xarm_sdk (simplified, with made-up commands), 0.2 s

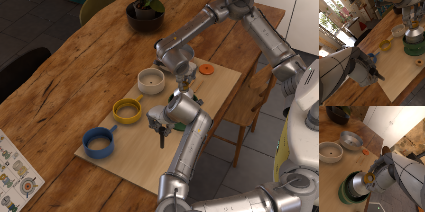R 536 -287 242, 0 0 -100, -29 -96 0, 32, tips 14 26 134, 26 74 135, 7 74 135, -11 46 60. L 550 32 304, 0 0 -100, -87 50 0, 20, tips 15 -30 134, 26 -67 136, 7 -66 135, -11 -47 60. Base. Camera 314 924 1396, 18 -67 -72, -97 -25 -1
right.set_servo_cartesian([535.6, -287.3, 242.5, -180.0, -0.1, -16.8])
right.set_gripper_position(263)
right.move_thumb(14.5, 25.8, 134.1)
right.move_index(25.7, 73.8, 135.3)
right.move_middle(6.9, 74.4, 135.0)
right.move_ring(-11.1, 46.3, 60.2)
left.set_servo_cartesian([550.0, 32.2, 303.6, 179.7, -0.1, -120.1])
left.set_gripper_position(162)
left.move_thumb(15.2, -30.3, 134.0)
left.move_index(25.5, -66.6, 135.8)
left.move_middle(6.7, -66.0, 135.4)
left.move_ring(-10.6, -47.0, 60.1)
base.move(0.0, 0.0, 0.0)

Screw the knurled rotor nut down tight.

right.set_servo_cartesian([535.7, -286.8, 242.5, -180.0, -0.1, -43.8])
right.set_gripper_position(139)
right.move_thumb(15.6, 47.1, 128.9)
right.move_index(24.6, 63.4, 133.0)
right.move_middle(6.4, 64.0, 131.7)
right.move_ring(-11.1, 45.8, 60.3)
left.set_servo_cartesian([549.8, 32.2, 303.9, 179.7, -0.1, -120.1])
left.set_gripper_position(38)
left.move_thumb(12.2, -51.3, 127.0)
left.move_index(23.6, -55.2, 131.6)
left.move_middle(6.1, -56.6, 131.3)
left.move_ring(-10.6, -46.4, 60.2)
